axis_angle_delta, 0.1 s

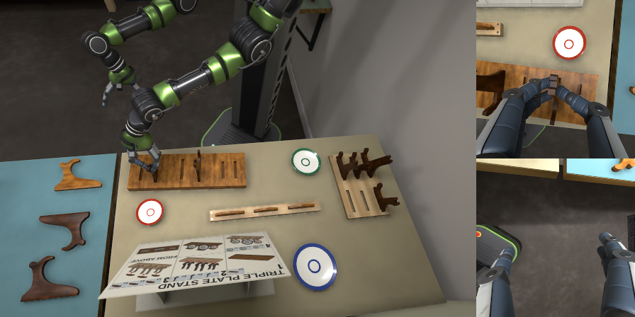R 486 -283 949, 33 -1 -94, 64 -73 23, 126, tips 0 -75 146, 12 74 147, -12 74 147. L 659 -10 977, 22 29 -93, 58 -80 -11, 2, tips 0 8 143, 12 -12 147, -12 -11 147. Base. Camera 836 407 1759, -41 -21 -89, -52 86 4

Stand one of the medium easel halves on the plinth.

right position: 0.0 0.0 0.0
left position: -1.4 -0.4 -2.1; rotation: -0.16 0.99 0.00 0.8; gripper: 0.0; thumb: 0.0 -2.8 -1.8; index: 0.0 2.7 -1.4; middle: 0.0 2.6 -1.3
base: 0.0 0.0 0.0
